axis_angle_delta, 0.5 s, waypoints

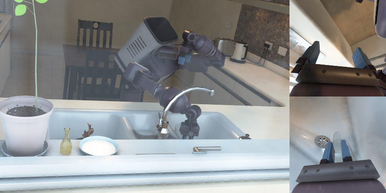R 744 -581 109, -1 -1 -100, -83 -55 2, 22. L 452 -82 411, 0 0 -100, 0 100 0, 94. Camera 1224 -2114 919, -42 84 -35, 86 49 14

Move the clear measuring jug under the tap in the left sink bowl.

right position: -1.0 -1.0 2.6; rotation: -0.02 0.00 -1.00 19.4; gripper: 0.0
left position: 0.0 0.0 0.0
